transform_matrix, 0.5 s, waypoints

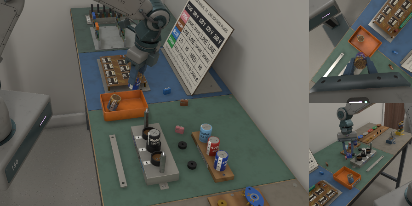R 465 202 1021, -22 10 -97, 41 91 0, 34. Base. Camera 620 -697 1592, -8 80 -59, 99 14 4
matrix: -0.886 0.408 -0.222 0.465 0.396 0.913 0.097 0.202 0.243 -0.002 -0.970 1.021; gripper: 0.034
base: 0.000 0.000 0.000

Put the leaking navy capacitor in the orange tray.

matrix: -0.935 0.068 -0.348 0.440 0.064 0.998 0.023 0.242 0.349 -0.001 -0.937 1.013; gripper: 0.020
